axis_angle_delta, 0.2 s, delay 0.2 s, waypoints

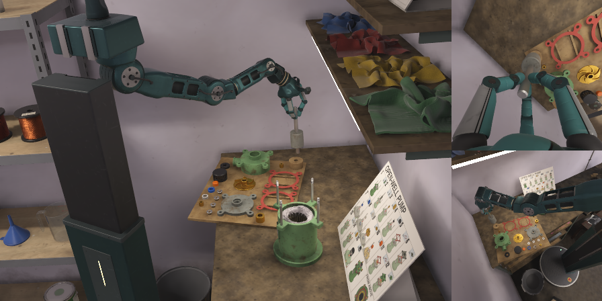R 691 -302 253, 14 -15 -98, -66 72 -20, 9, tips 0 -13 151, 10 6 151, -12 7 152. Base. Camera -928 -946 1041, 75 46 -47, 48 -87 -8

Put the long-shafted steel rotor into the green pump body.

position: 0.0 0.0 3.1; rotation: 0.38 -0.33 -0.87 0.4; gripper: 4.3; thumb: 0.0 3.5 -2.7; index: -3.9 -2.2 -4.1; middle: 4.3 -2.5 -4.6
base: 0.0 0.0 0.1
